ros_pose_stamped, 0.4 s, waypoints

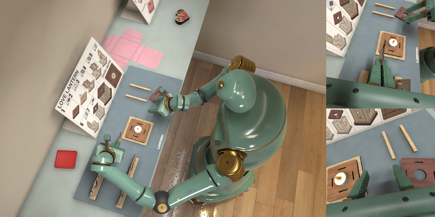R 488 -54 887, 68 -13 -72, -20 -98 -2, 54. L 599 205 958, -4 -69 -73, -100 8 -2, 3. Camera 356 620 2299, 5 -43 -90, -98 -21 4
right_pose: {position: {x: 0.4878, y: -0.0543, z: 0.8871}, orientation: {x: 0.923, y: -0.099, z: 0.372, w: 0.031}}
right_gripper: {position: 0.0543}
left_pose: {position: {x: 0.5988, y: 0.2047, z: 0.9577}, orientation: {x: 0.626, y: -0.687, z: 0.258, w: 0.264}}
left_gripper: {position: 0.0029}

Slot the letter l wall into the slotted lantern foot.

right_pose: {position: {x: 0.4575, y: -0.1503, z: 0.8852}, orientation: {x: 0.902, y: -0.213, z: 0.366, w: 0.084}}
left_pose: {position: {x: 0.5136, y: 0.0938, z: 0.9559}, orientation: {x: 0.617, y: -0.691, z: 0.275, w: 0.258}}
left_gripper: {position: 0.0000}
